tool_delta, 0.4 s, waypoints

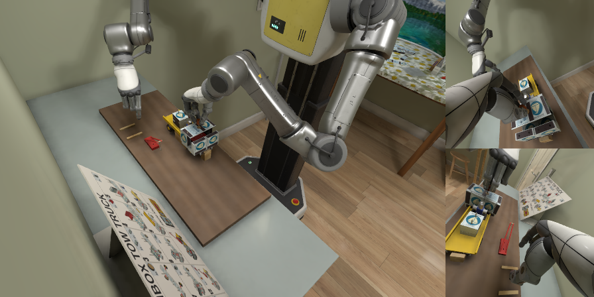R -254 553 728, 0 100 0, 30 0 -95, 37, tips 13 14 134, 16 88 135, 6 47 80, -11 43 71. L -38 524 654, 0 100 0, 76 0 -65, 6, tips 17 -41 135, 26 -64 135, 7 -63 135, -11 -44 64. Base. Camera 1535, 5 70 71, 100 -7 0

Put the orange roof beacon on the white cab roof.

R500500500500500500499t500500500i500501500m500500500r500500500 L500502502502499499494t501494498i499503499m500503499r500500500
